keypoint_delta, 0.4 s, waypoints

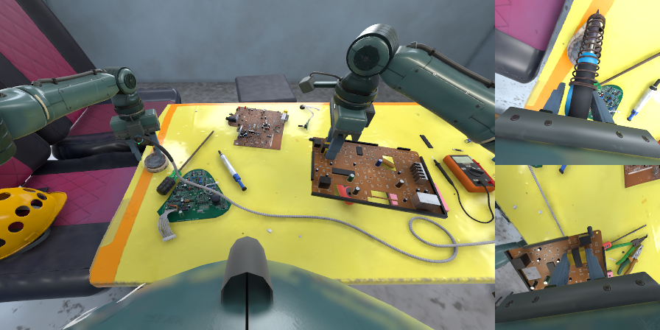R 187 346 362, -2 100 1, 20 -1 98, 30. L -291 464 463, 7 98 -19, 94 0 35, 46. Base. Head 0 48. Camera 1160, 0 74 67, 100 0 0

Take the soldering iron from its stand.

R500500500506500529494500471 B500500500 E499500
